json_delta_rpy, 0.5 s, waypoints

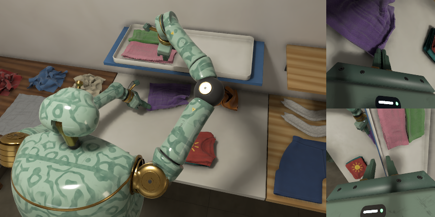R 589 -157 462, 38 13 -92, 92 -6 38, 30. L 663 -22 35, 27 -67 -69, -82 -53 20, 2. Base. Camera -350 -411 1217, 64 19 -74, 24 -97 -4

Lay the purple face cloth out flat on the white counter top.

{"right": {"position": {"x": 1.6, "y": -1.1, "z": -0.9}, "rotation": {"roll": 0.1, "pitch": 0.1, "yaw": 0.0}}, "left": {"position": {"x": 1.0, "y": -0.6, "z": -0.8}, "rotation": {"roll": 0.0, "pitch": 0.1, "yaw": 0.0}, "grip": 0.01}, "base": {"forward": -25.3, "left": 3.3, "turn_left": 0.0}}
